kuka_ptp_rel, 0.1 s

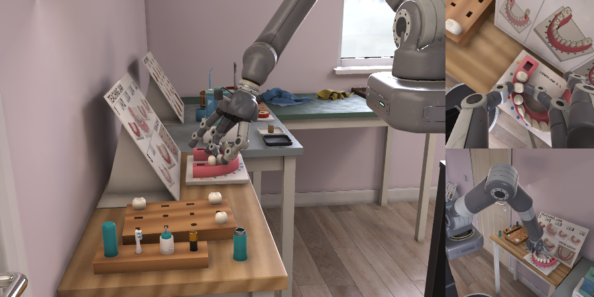R joints 76 52 47 125 -44 13 40, 511 -159 71, 38 28 -88, 66 -75 4, 18, tips 0 -24 176, 30 95 176, 0 18 177, -30 95 176. Torso joints 863. Base. Camera 410 1018 435, 8 -96 -28, -100 -8 -2

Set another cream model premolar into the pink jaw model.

GRIP(18.1)
SET_thumb({thumb_x 0.0, thumb_y -2.1, thumb_z 0.5})
SET_middle({middle_x 0.0, middle_y 3.0, middle_z 1.0})
